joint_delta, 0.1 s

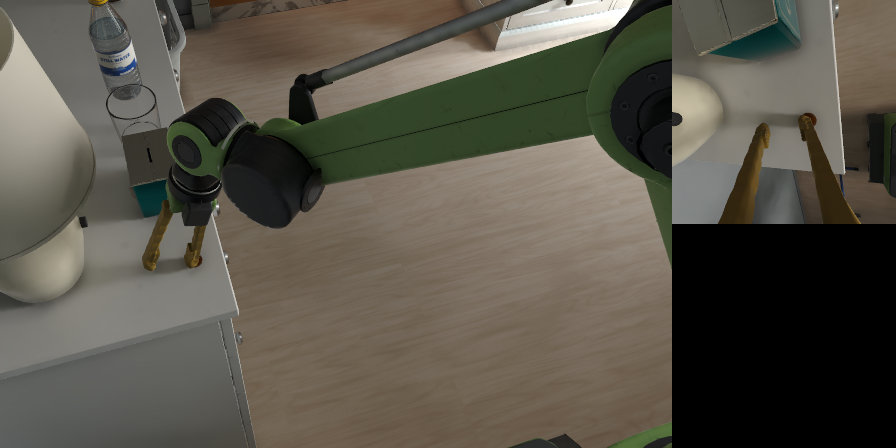R joints -41 36 133 15 77 -141, 598 564 888, 0 33 -94, 0 -94 -33, 45. Torso joints 223. Camera 58 525 1722, 52 -21 -83, -31 -95 5

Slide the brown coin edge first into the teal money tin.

R514490512504505486501
